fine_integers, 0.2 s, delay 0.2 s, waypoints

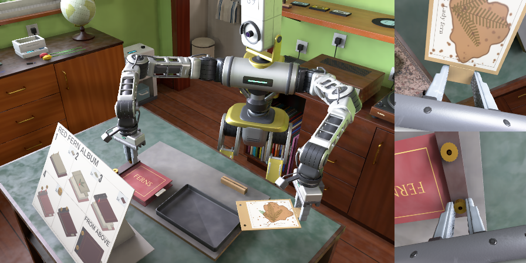R 485 -391 904, 0 0 -100, -34 -94 0, 20. L 603 211 926, 0 0 -100, -95 -33 0, 39. Base. Camera 1417 113 1718, -80 -22 -56, -27 96 1
48547,-39097,90350,-30924,5485,-10,1951,60322,21134,92575,25577,-18220,-12,3882,0,0,0

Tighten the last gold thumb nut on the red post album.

48540,-39058,90409,-24849,19210,-16,1619,60324,21134,92596,25576,-18222,21,3048,-1,-1,-3
